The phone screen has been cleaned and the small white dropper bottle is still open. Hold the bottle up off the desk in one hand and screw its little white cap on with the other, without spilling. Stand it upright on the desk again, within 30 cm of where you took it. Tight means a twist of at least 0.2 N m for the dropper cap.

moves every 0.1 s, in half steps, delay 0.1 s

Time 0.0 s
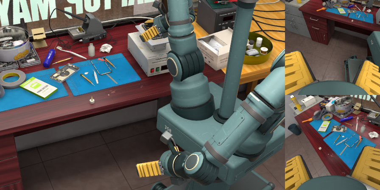C538 R506753679415552510516508598087e527655636 L514744486445554564578507562087e596663489

hold
R495502505500502500500
R488506512498504498500
R476514524499506496500 L499502508
R466520537499510494500 L495504519502500500500
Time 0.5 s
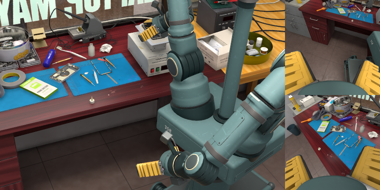C538 R504754681416553512519508598087e526656637 L514744486445554564578507562087e596663489

R455526549497514491500 L490506535504502501500
R446528560498518489500 L488508551506504503500
R436534567498520488500 L485512568508504503500
R434536570498520488500 L480516584508504503500
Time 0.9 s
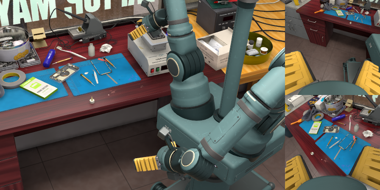C538 R493760693421559520530508595087e522659641 L511746496445551567579506561087e594663489

R433538572498520488500 L478518596510506504500
R435538572498520488500 L478518600509506506500
R436538571498520488500 L478518598509506506500
R436542569498520488500 L478518598510506504500
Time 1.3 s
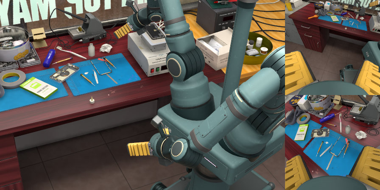C538 R480768708430566528543507590087e513665648 L506750516447544572582505558087e588665489

R436546567498520488500 L478518598512506504500
R438550567498520488500 L476518599512504504500
R443554566498520488500 L476518597509504506500
R443562564498518489500e453558539 L478518600510506504500
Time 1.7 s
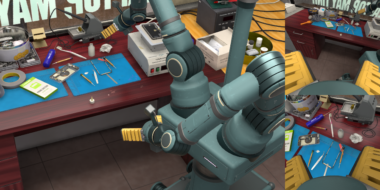C538 R467778721441572536555504583087e503674655 L502753537448537577584503555087e577669487

R448564556498516489500 L479518594510506504500
R453566553500516490500 L481516590510504504500
R458562546499514492500 L483514578507504505500
R465554539499512494500 L484512562506502503500
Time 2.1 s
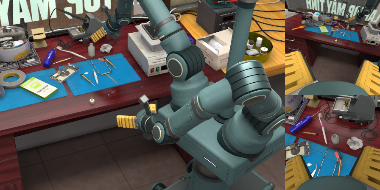C538 R456791732449576540564502577087e494687662 L497757555450531581586502552087e565675486

R477540531501508496500 L489508545506502503500
R485526520501506496500 L493506529
R492514511 L497502516
R497506506
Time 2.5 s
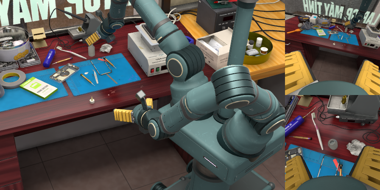C538 R453797736454578542567500574087e491694665 L496758562451529582586501551087e559678487

hold
hold
R498500500500500500481
R493508503
R489518508500500500462
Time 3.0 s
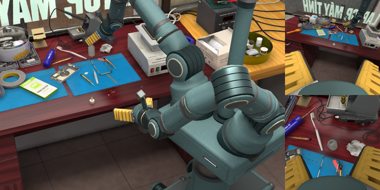C538 R452798737454578542567500574087e490695665 L496758562451529582586501551087e559678487

R484530512
R481538515
R477542518
R477544518
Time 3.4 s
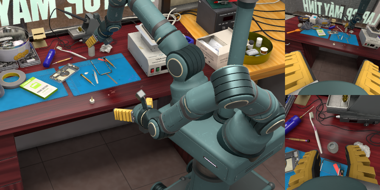C538 R449804739454578542567500574050e488702668 L496758562451529582586502551087e559678487

R481540517
R484532514
R488520510
R493512507
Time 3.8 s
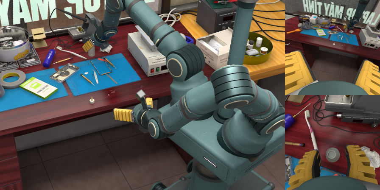C538 R445812743454578542567500574050e486710671 L496758562451529582586502551087e559678487

R497506504
hold
hold
R500500500500500500474
hold
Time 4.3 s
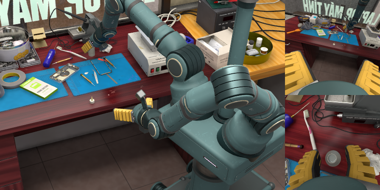C538 R444813743454578542567500574050e486711671 L496758562451529582586502551087e559678487

hold
hold
hold
hold
hold
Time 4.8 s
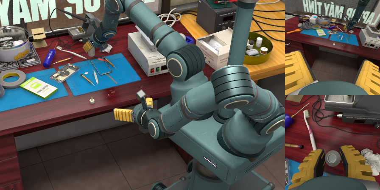C538 R444813743454578542567500574030e486711671 L496758562451529582586502551087e559678487

hold
R500500500500500500494
hold
hold
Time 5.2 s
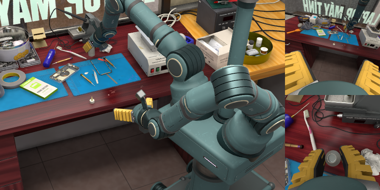C538 R444813743454578542567500574030e486710671 L496758562451529582586502551087e559678487

hold
hold
R500492500 L498504512502502500500
R500480500 L497506528
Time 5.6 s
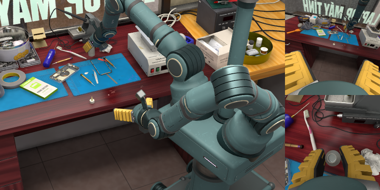C538 R444813743454578542567500574030e486710671 L496758562451529582586502551087e558678487

R500464498500496500500 L494510550504502501500
R503450494500492500500 L493514566506502503500
R509436485500484500500 L492518584508504503500
R512424476500476500500 L492520600508504503500
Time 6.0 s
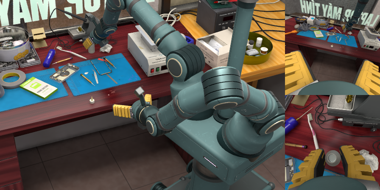C538 R445805742452578541565500576030e489702670 L494760573452525584587501549087e548683492

R518424462500468500500 L490522608508504503500
R524426451498462500500 L490524612507504505500
R528440440498460500500 L490524612510504504500
R531454434498460500500 L490522612510504504500
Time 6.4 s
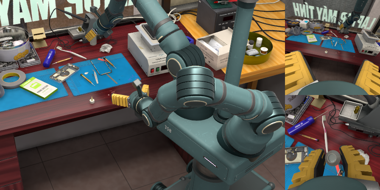C538 R449789734444578529546500589030e496688665 L492765596454519587589501546087e532691506

R534466431500460500500 L489522614510504504500
R536474429500460500500 L490522610508504503500
R539478423500460500500 L490524612510504504500
R539482425498460500500 L488522610509504506500
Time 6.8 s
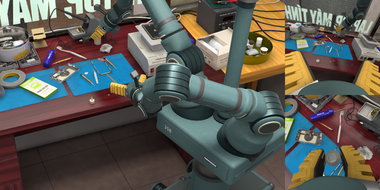C538 R456782720438577513520499598030e501679660 L490770619457513589590500543087e520701523

R539484423498460500500 L485524613508504503500
R539484423498460500500 L483526613508504503500
R537484425498460500500 L481526606508504503500
R537484423500458500500 L478528608508504503500
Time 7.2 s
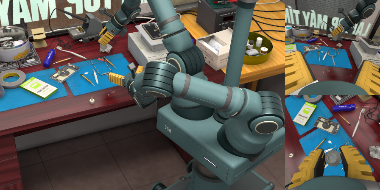C538 R464779704437578496493500600030e506673656 L487775642460506591591500540087e515712542

R534486429500462500500 L475526601506502503500
R531486436500468500500 L477526593506502503500
R525488449498474500500 L479520576
R519492459498478500500 L482518560502502500500
